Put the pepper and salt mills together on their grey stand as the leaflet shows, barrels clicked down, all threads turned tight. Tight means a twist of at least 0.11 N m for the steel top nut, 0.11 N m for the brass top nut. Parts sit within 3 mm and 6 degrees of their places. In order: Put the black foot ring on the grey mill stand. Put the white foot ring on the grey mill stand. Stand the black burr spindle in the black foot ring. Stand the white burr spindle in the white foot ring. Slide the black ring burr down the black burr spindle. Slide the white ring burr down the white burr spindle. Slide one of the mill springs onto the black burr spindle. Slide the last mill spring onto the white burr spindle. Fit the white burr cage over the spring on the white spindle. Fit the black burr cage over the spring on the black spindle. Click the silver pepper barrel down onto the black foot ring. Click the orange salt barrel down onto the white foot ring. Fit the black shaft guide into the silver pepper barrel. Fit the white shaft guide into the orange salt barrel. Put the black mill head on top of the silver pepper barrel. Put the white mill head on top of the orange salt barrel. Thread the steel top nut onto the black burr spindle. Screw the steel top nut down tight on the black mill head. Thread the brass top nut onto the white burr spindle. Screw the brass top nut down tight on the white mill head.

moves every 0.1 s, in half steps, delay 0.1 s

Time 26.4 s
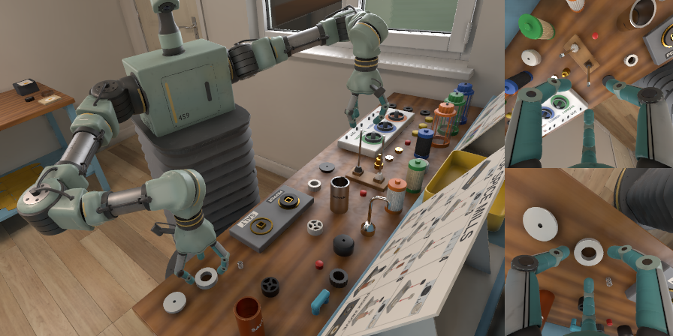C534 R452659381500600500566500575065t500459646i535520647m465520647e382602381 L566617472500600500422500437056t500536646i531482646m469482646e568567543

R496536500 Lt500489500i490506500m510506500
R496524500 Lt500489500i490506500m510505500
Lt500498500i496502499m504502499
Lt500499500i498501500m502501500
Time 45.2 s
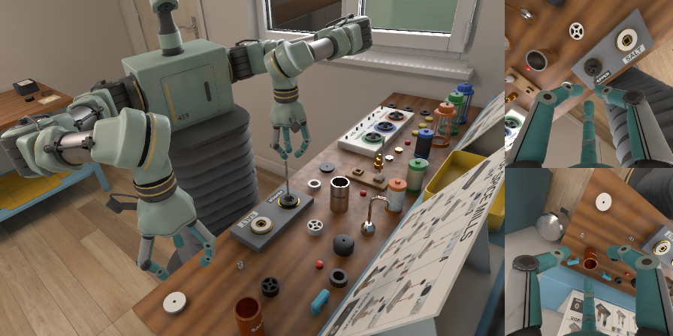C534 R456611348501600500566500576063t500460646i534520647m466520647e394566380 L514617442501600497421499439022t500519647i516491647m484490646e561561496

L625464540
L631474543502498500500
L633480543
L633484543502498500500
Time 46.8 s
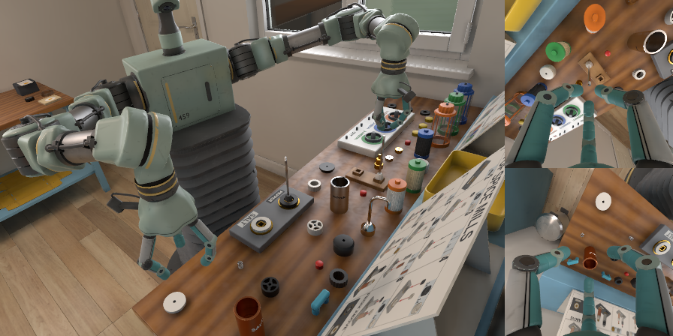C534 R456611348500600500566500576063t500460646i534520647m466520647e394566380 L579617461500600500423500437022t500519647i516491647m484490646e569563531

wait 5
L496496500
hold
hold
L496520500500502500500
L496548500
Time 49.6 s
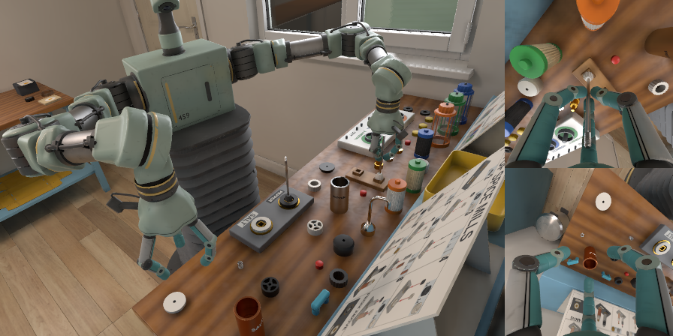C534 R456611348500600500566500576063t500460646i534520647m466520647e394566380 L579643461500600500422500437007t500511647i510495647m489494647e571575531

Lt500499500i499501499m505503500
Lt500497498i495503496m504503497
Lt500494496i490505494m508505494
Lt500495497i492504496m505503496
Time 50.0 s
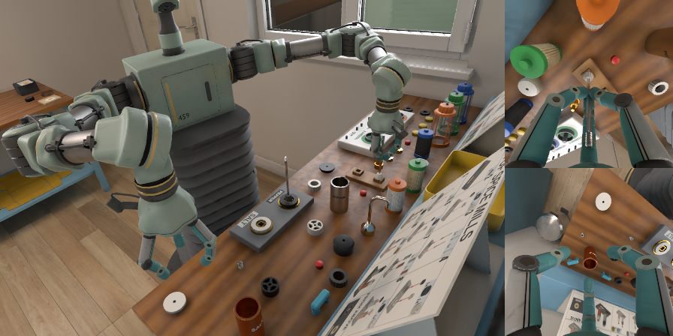C534 R456611348500600500566500576063t500460646i534520647m466520647e394566380 L579643461500600500422500437003t500509647i509496647m492496648e571575531

hold
Li494503497
hold
hold
L498476500
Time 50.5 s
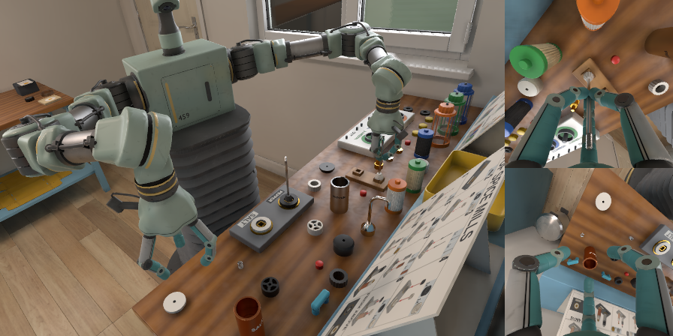C534 R456611348500600500566500576063t500460646i534520647m466520647e394566380 L579643461500600500422500437002t500509646i508496647m491496647e571575531

L498454500
L496428500
L488414498
L466400487
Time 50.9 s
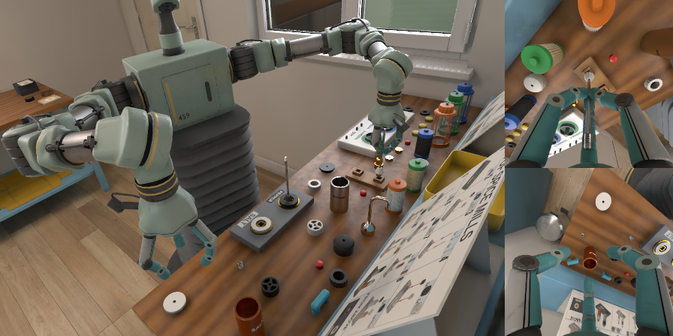C534 R457611348500600500566500576063t500460646i534520647m466520647e394566380 L579636460500600500422500437002t500508646i508496647m491496647e570573531

L442396475i493504496m507503496
L413408460t500495497i492505495
L393428450t500494497m508504495
L377452444
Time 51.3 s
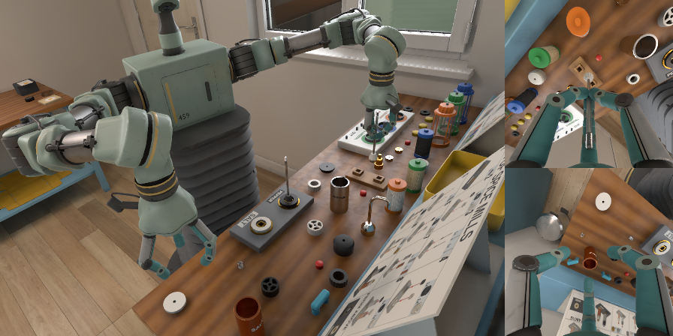C534 R456611348500600500566500576063t500460646i534520647m466520647e394566380 L569621456500600500422500437002t500508646i507496647m492496646e569566528

L369472441
L365488441
L365500439t500495498i493504496m507503497
L365508439t500496498i494503497m505502497
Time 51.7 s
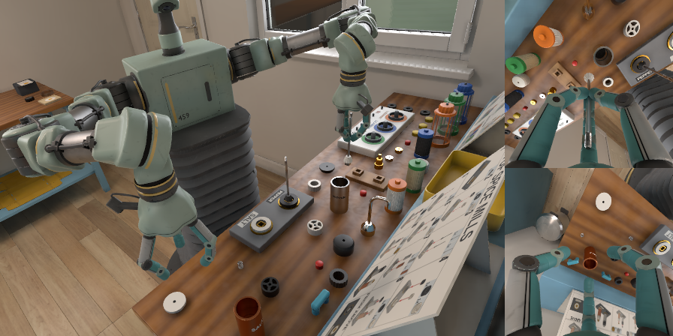C534 R456611348500600500566500576063t500460646i534520647m466520647e394566380 L548616446500600500422500437002t500508646i508496647m492496646e567561516

L367512439
L367516439
L367520441m506503497
L367522441
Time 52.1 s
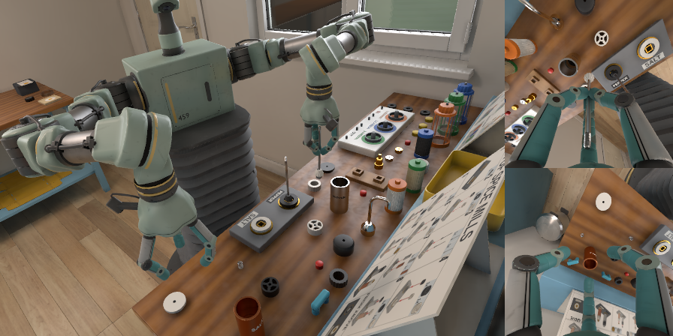C534 R456611348500600500566500576063t500460646i534520647m466520647e394566380 L527619436500600500422501437002t500508646i507496647m491495646e563562499

L367526441
L369528441
L371532443
L381534446
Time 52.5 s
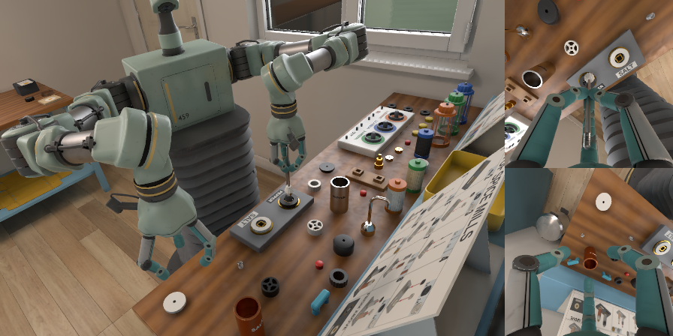C534 R456611348500600500566500576063t500460646i534520647m466520647e394566380 L505623426500600500422501437002t500508646i507496647m491495646e554564480

L393538452
L419540464
L444538479
L470532489
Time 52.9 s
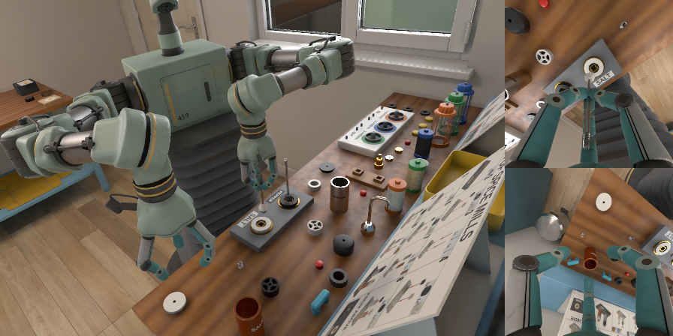C534 R456611348501600500566500576063t500460646i534520647m466520647e394566380 L489630419500600501422501437002t500508646i507496647m491495646e543568465

L488522498
L498512502
hold
hold
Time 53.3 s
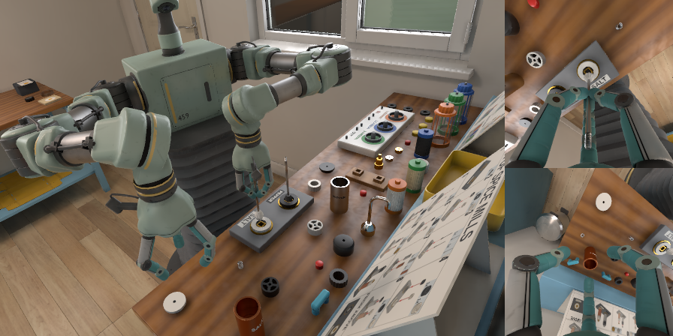C534 R456611348501600500566500576063t500460646i534520647m466520647e394566380 L486634418500600500422500437002t500508646i507496647m491495646e540571462

hold
hold
hold
hold
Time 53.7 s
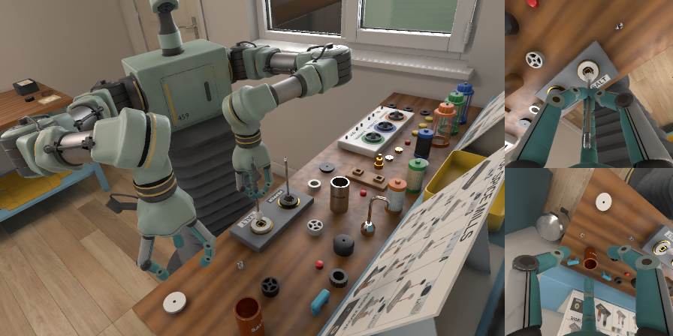C534 R456611348501600500566500576063t500460646i534520647m466520647e394566380 L486634418500600500422500437002t500508646i507496647m491495646e540572462

hold
hold
hold
hold
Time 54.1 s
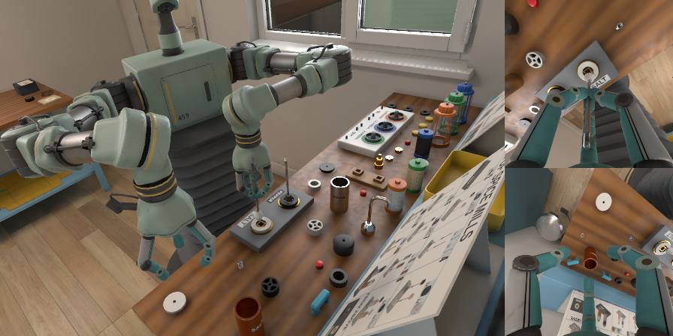C534 R456611348501600500566500576063t500460646i534520647m466520647e394566380 L486634418500600500422500437002t500508646i507496647m491495646e540572462

L502498504
hold
hold
L502498504
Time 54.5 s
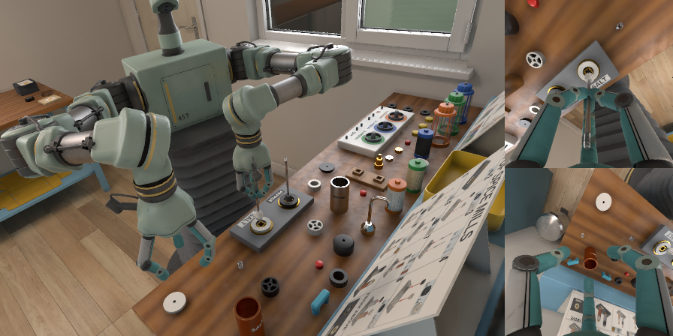C534 R456611348501600500566500576063t500460646i534520647m466520647e394566380 L486634418500600500422500437002t500508646i507496647m491495646e541572462

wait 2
L502506500498504498500
L502514498496508496500
L502516498
L500514500
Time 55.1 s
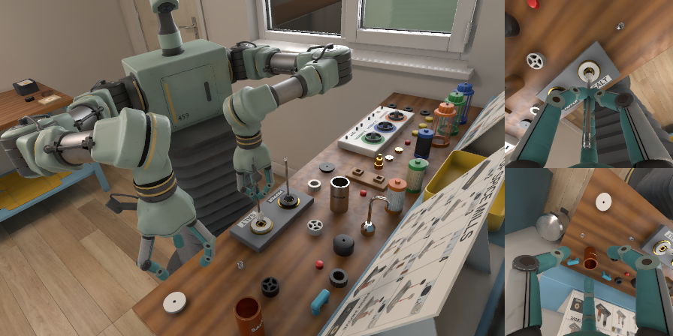C534 R456611348501600500566500576063t500460646i534520647m466520647e394566380 L487635417501600499421500439002t500508646i507496647m491495646e541572462

hold
hold
hold
hold
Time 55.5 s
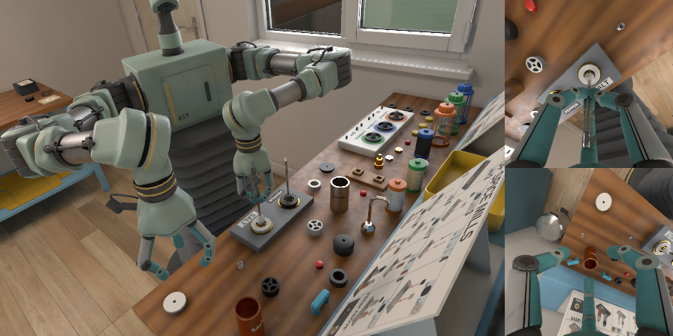C534 R456611348501600500566500576063t500460646i534520647m466520647e394566380 L487637417502600499420501440002t500508646i507496647m491495646e540573462

hold
hold
hold
L500500504
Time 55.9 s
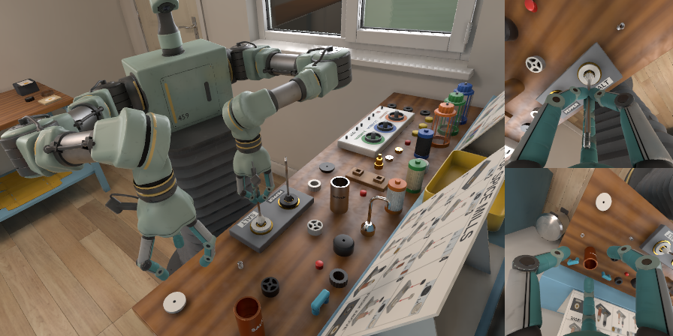C534 R456611348501600500566500576063t500460646i534520647m466520647e394566380 L487637417502600499420501440002t500508646i507496647m491495646e540573462

L500504504
L500508504
L502510502
L502512502
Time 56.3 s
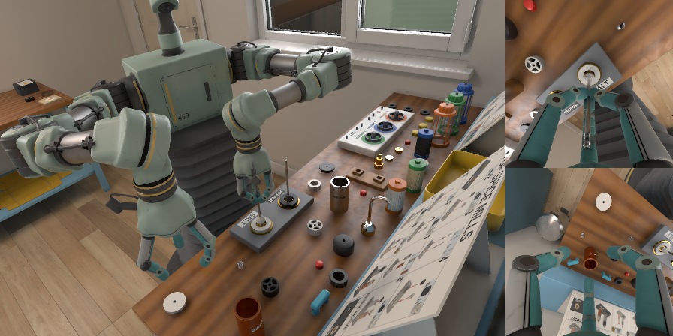C534 R456611348501600500566500576063t500460646i534520647m466520647e394566380 L487638417502600499420501440002t500508646i507496647m491495646e540574462

L500512502
hold
hold
hold
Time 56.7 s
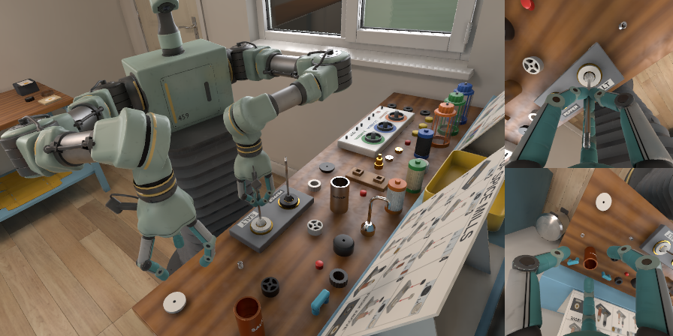C534 R456611348501600500566500576063t500460646i534520647m466520647e394566380 L487640417502600499420501440002t500508646i507496647m491495646e540575462

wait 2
Lt500498499i497502498m503501499
Lt500499500i499500500m501500500
Lt500502500i501499500m499499500
Lt500503500i502499500m498499500
Lt500504500i503498500m496498500
Lt500508500i508496500m493496500
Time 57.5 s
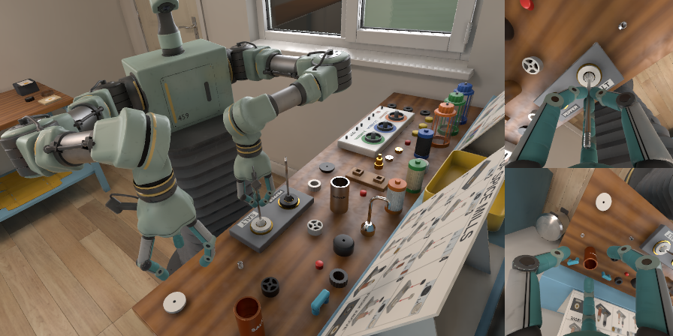C534 R456611348501600500566500576063t500460646i534520647m466520647e394566380 L487640417502600499420501440006t500511646i509495647m490494647e540575462

Lt500515500i514492500m487492500
Lt500519500i517490500m484491500
hold
Lm493496500
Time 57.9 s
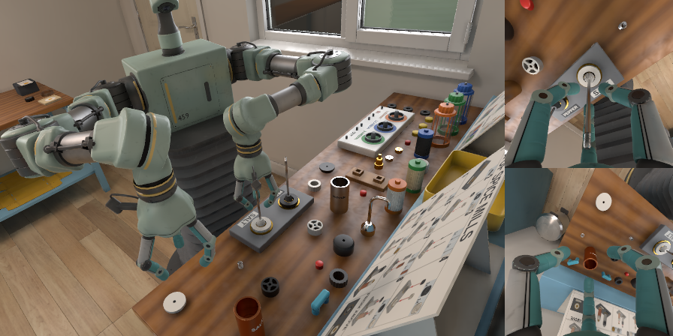C534 R456611348501600500566500576063t500460646i534520647m466520647e394566380 L487640417502600499420501440044t500531647i525485647m474485647e540575462

hold
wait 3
L502488504
L502472504
L500444504
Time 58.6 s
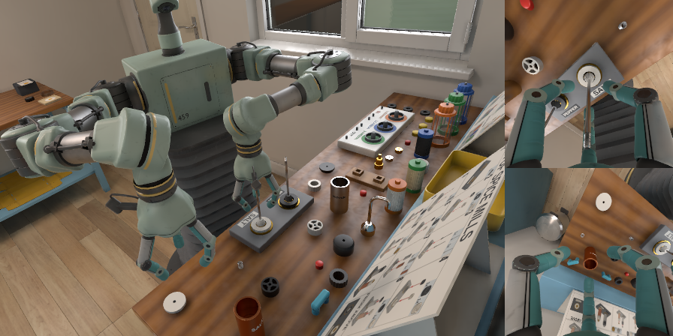C534 R456611348501600500566500576063t500460646i534520647m466520647e394566380 L487640417502600499420501440050t500533647i528483647m472484647e540575462

L500412502
L506392496500504500500
L518384484502510498500
L539410467502520496500
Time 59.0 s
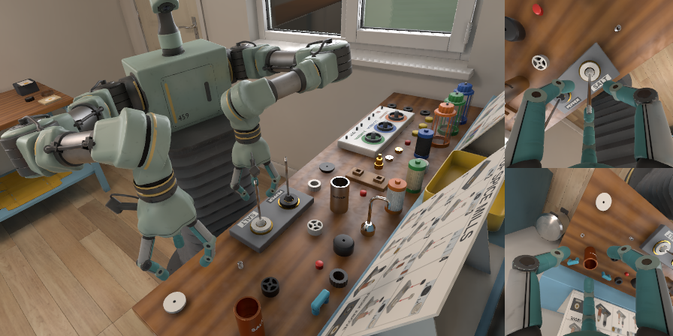C534 R456611348501600500566500576063t500460646i534520647m466520647e394566380 L487629417502600498420500440050t500533647i528483647m472484647e540567463

L561454443504530496500
L577502429504540494500
L586532422504544492500
L588550420504548492500
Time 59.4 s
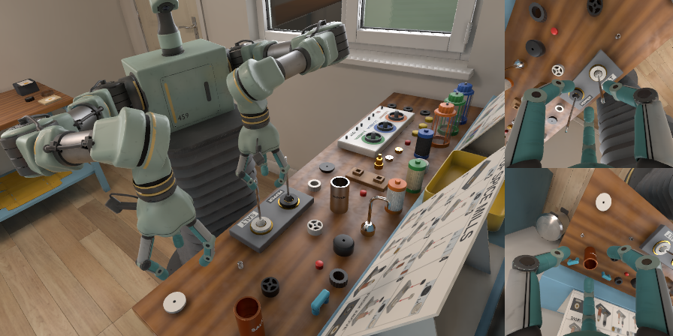C534 R456611348501600500566500576063t500460646i534520647m466520647e394566380 L495619409504600500412503453050t500533647i528483647m472484647e538558463

L586560422504548490500
L583564424502548490500
L581566426500548490500
L579570428500548490500
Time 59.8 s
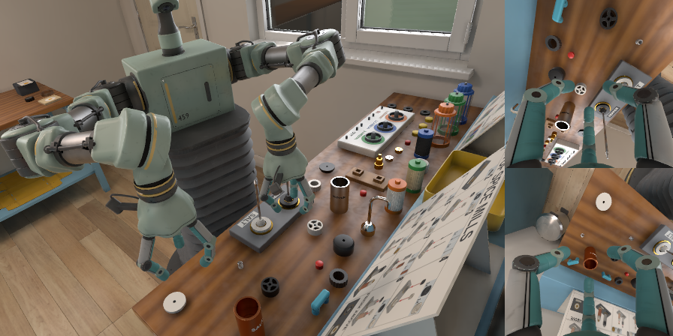C534 R456611348501600500566500576063t500460646i534520647m466520647e394566380 L509628395508600501403508477050t500533647i528483647m472484647e533562458

L579572430500548490500
L575576431500546490500
L571580437500544490500
L559576449498536492500
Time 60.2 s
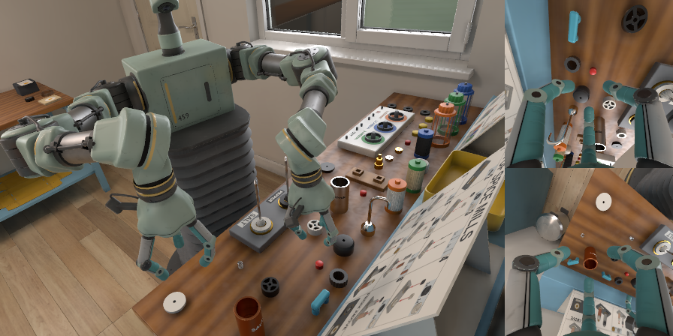C534 R456611348501600500566500576063t500460646i534520647m466520647e394566380 L522640383513599500401513504050t500533647i528483647m472484647e527571452

L541568465498522494500
L524552480
L510536494
L504520502
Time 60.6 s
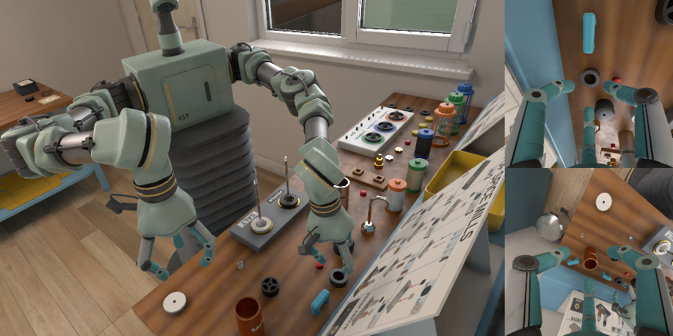C534 R456611348501600500566500576063t500460646i534520647m466520647e394566380 L530652375516599497403517519050t500533647i528483647m472484647e519582447

hold
hold
hold
hold
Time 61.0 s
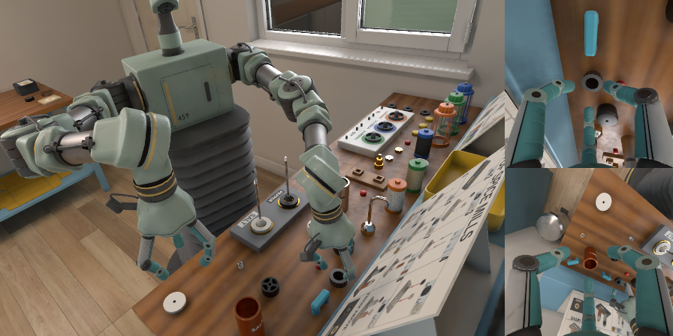C534 R456611348501600500566500576063t500460646i534520647m466520647e394566380 L530655374517599497403517519050t500533647i528483647m472484647e518585446

hold
hold
hold
L500496508
L498496510
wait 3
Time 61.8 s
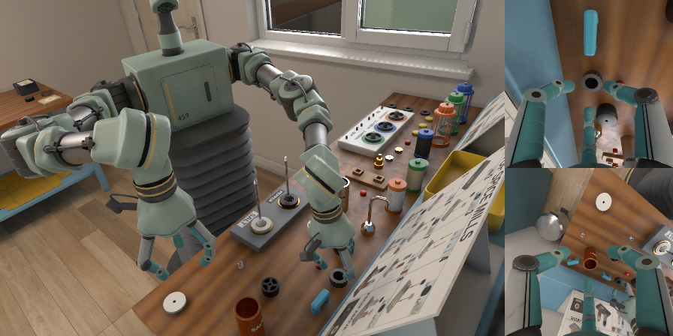C534 R456611348501600500566500576063t500460646i534520647m466520647e394566380 L530655374517599497403517519050t500533647i528483647m472484647e519584447

hold
L502514506
L502530508
L502544508
L500546508
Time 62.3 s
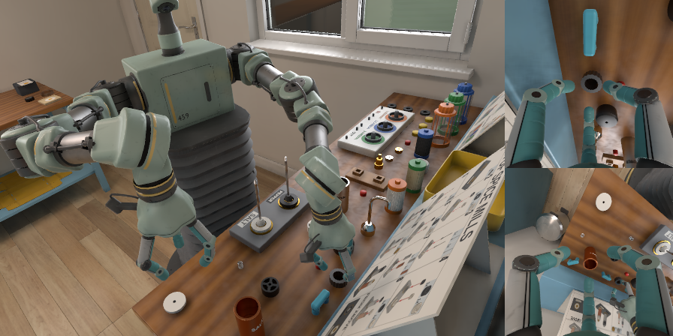C534 R456611348501600500566500576063t500460646i534520647m466520647e394566380 L531657374517599497403517519050t500533647i528483647m472484647e519586447

L500540506
L500530506
L500516506
hold
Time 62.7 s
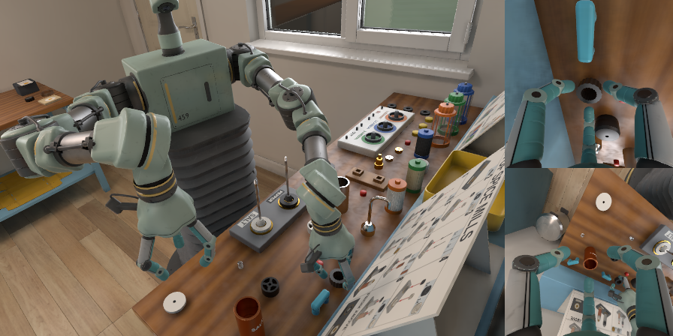C534 R456611348501600500566500576063t500460646i534520647m466520647e394566380 L531664375517599497403517519050t500533647i528483647m472484647e517591446

L498500508
hold
hold
hold
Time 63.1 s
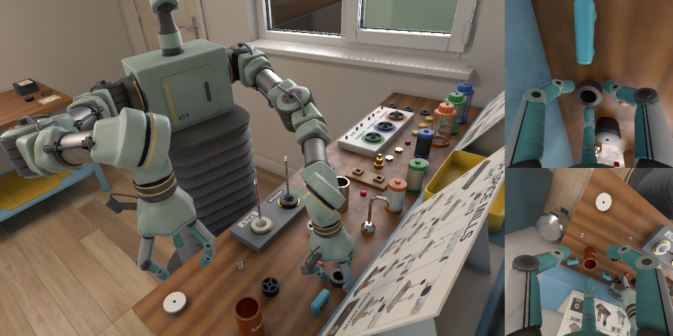C534 R456611348501600500566500576063t500460646i534520647m466520647e394566380 L531665375517599497403517519049t500532646i528483647m472484647e516591446

Lt500497500i495503499m504502500
Lt500496500
Lt500496500i495503500m504502500
Lt500496500i496502500m504502500
Lt500496500i501500500m504502500
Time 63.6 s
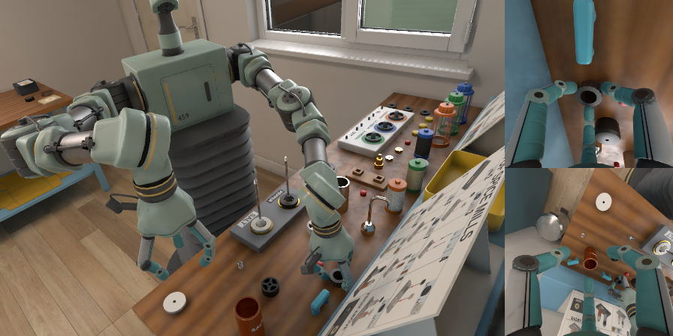C534 R456611348501600500566500576063t500460646i534520647m466520647e394566380 L531665375517599497403517519041t500529646i524486646m475486647e517591446

Lt500501500i499501500m501500500
Lt500497499i494504498m505503498
Lt500494498i489506496m508506496
L498494508i491505497m507505497
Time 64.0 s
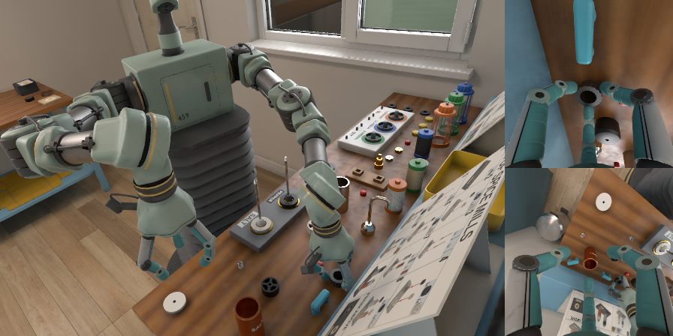C534 R456611348501600500566500576063t500460646i534520647m466520647e394566380 L531665375517599497403517519039t500528646i524486647m477486647e517591446

L496476512
L494454522
L489436540
L483428560
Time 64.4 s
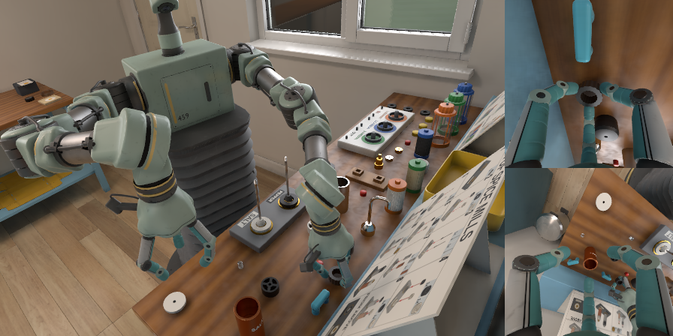C534 R456611348501600500566500576063t500460646i534520647m466520647e394566380 L530663375517599497403517519037t500527646i523487646m477487646e519589447

L476424578e581434552
L470416593
L466410603t500493498i491505497m509504497
R500498504 L462406609t500492497i490506496m510505496
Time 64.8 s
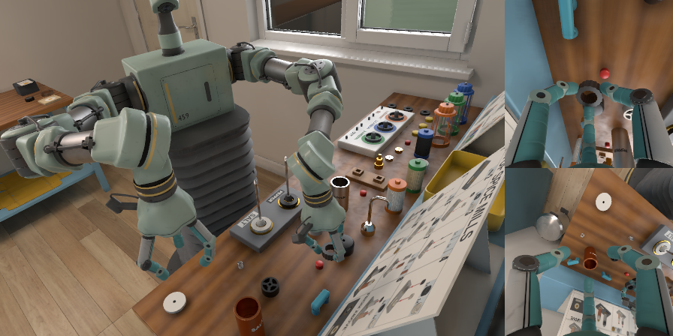C534 R456611348501600500566500576063t500460646i534520647m466520647e394566380 L527651386517598496403518519037t500527646i523487646m477487646e533577455

L460406613i489506496
L460406615t500492497m510506496
L462408615
L462410615
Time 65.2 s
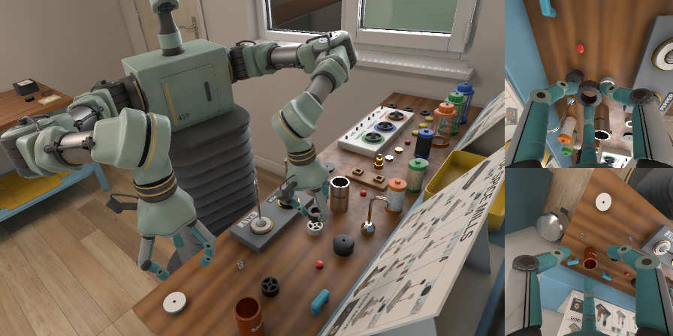C534 R456611348501600500566500576063t500460646i534520647m466520647e394566380 L521636403517598496403518519037t500527646i523487646m477487646e543563467

L462410615
L460412617
L460416617
L460426613
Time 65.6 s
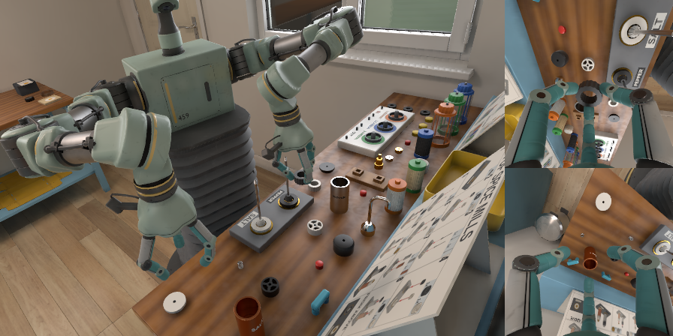C534 R456611348501600500566500576063t500460646i534520647m466520647e394566380 L515622422517598496403518519037t500527646i523487646m477487646e549552478

L466444601
L472468579
L481490556
L489506532t500493497i491505496m508505497
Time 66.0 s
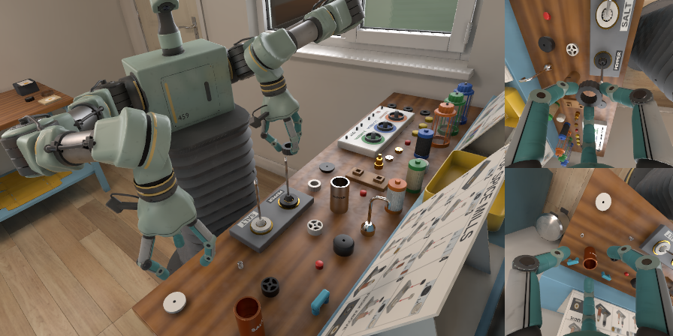C534 R456611348501600500566500576063t500460646i534520647m466520647e394566380 L510612438517598496403518519037t500527646i523487646m477487646e551545487

L494510516t500495498i493504497m506504498
hold
hold
hold
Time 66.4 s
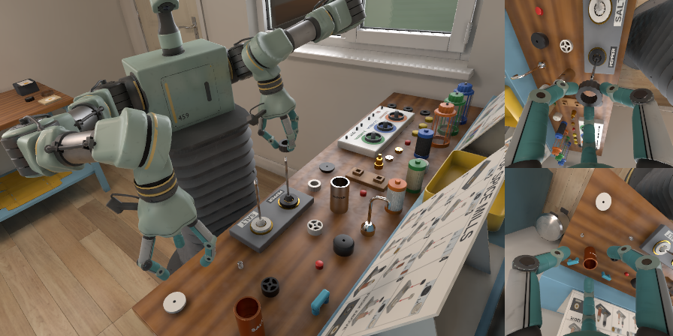C534 R456611348500600500566500576063t500460646i534520647m466520647e394566380 L508614442517598497403517519037t500527646i523487646m477487646e552546488

hold
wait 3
L500500500
L500500498
hold
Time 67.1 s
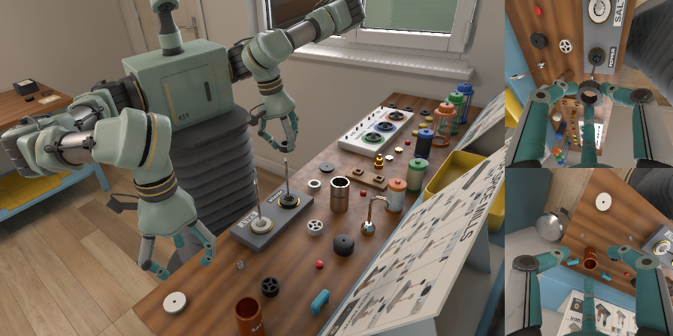C534 R456611348501600500566500576063t500460646i534520647m466520647e394566380 L508614442517599497403517519037t500527646i523487646m477487646e552546488

hold
hold
L498500502
L496518500e506524488
L494540496e504536478
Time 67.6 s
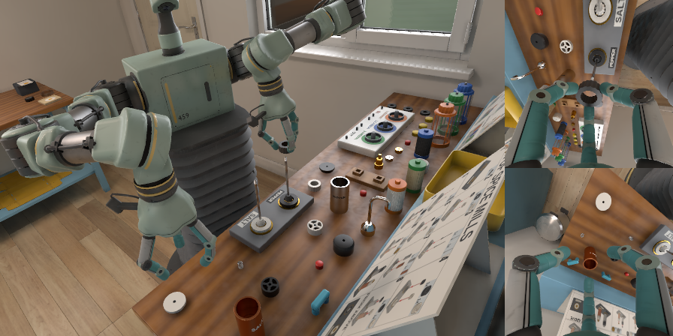C534 R456611348501600500566500576063t500460646i534520647m466520647e394566380 L508614442517599497403517519037t500527646i523487646m477487646e552546488

L494562494500500496500
L492576494498500488500
L490592498494500476500
L488606502493500464500
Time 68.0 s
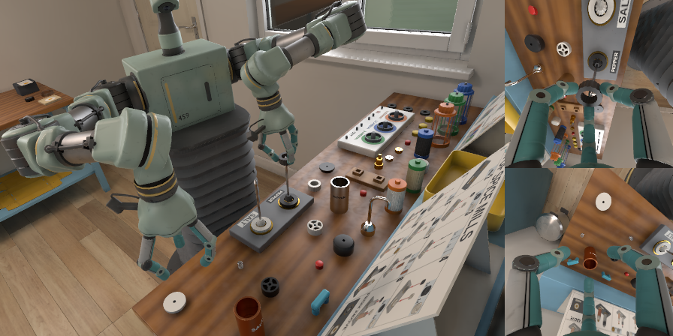C534 R456611348500600500566500576063t500460646i534520647m466520647e394566380 L507625440520598497404521519037t500527646i523487646m477487646e552552483

L488614506493500464500
L490614504495500470500t500493498i491505497m509505497
L494602504496500482500t500492497i490506496m510505496
L498588504t500491497m510506496
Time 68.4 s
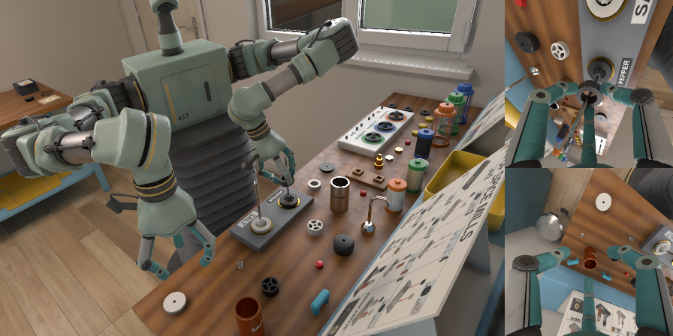C534 R456611348501600500566500576063t500460646i534520647m466520647e394566380 L506643440538592493410539518037t500527646i523487646m477487646e544559469

L500566504498502496500
L500548504i489506496
L498526504
hold
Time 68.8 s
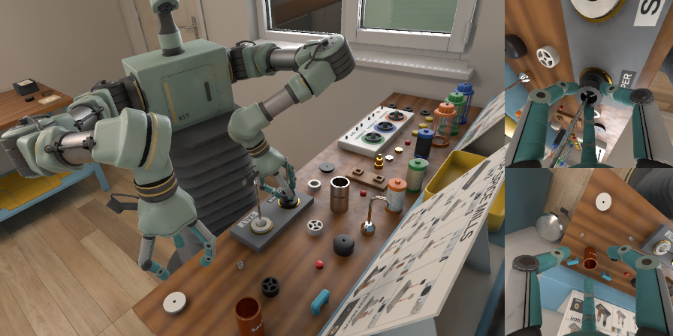C534 R456611348500600500566500576063t500460646i534520647m466520647e394566380 L506654440541591492411542518037t500527646i523487646m477487646e541567464

hold
hold
L502500502
hold
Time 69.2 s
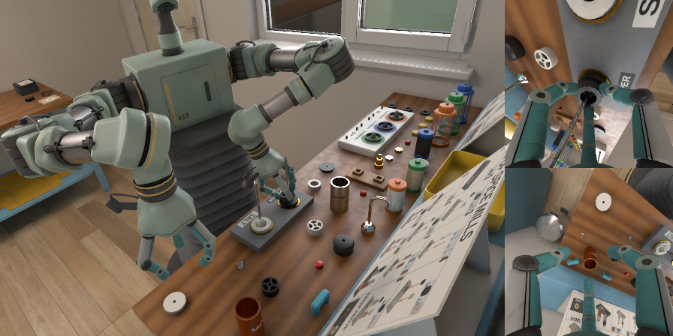C534 R456611348501600500566500576063t500460646i534520647m466520647e394566380 L506655440541591492411542518037t500526646i523487646m477487646e541568463

Lt500496499i494503498m505503498
Lt500500501i499500500m500501500
Lt500502500i501499500m499499500
Lt500503500i502499500m498499500
Lt500505500i503499500m497499500
